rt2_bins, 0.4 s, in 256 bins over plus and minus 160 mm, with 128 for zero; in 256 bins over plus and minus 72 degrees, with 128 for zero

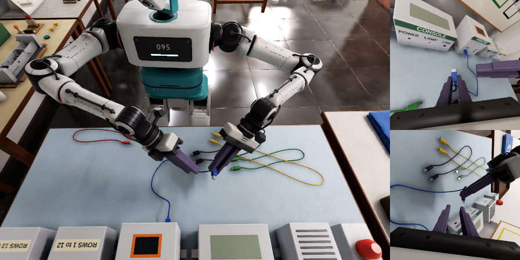R 513 123 929, 17 62 -76, 27 72 64, 30. L 492 204 893, 50 -53 -69, -1 -80 61, 16. Base. Camera 781 160 1544, -57 -5 -82, -7 100 -1

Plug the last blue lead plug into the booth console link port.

0 127 83 127 106 145 77 196 166 120 105 169 128 133 255 128 128 128
